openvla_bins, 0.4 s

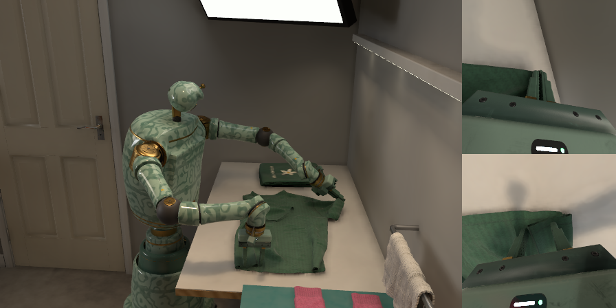R 77 383 1546, -4 95 32, -100 -3 -5, 46. L 487 195 1955, 78 59 23, 53 -41 -75, 4. Base. Camera 1708, -1 -94 -33

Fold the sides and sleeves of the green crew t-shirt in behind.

132 128 128 128 128 127 124 128 128 128 128 128 128 0 128 128 128
